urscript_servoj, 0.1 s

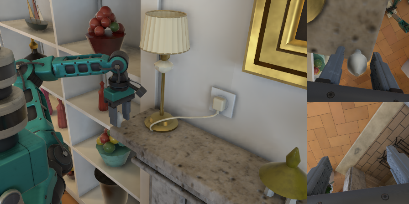R joints 119 42 -104 87 -69 97 -136, 483 -226 1116, 0 0 -100, 0 100 0, 94. L joints 41 134 -25 115 -52 98 -43, 217 462 1174, -2 2 -100, -70 -71 0, 45. Torso joints 202. Camera 297 -349 1659, 4 89 -46, 100 -3 2
servoj([2.0782, 0.7336, -1.8153, 1.5263, -1.2035, 1.6906, -2.3725]) # right
rq_move(0) # right
servoj([0.7171, 2.3337, -0.4392, 1.9988, -0.9136, 1.7041, -0.7462]) # left
rq_move(132) # left
set_torso([0.202])

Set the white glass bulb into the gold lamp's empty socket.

servoj([0.8296, 2.3141, -0.5188, 1.9774, -0.8719, 1.6824, -0.7826]) # left
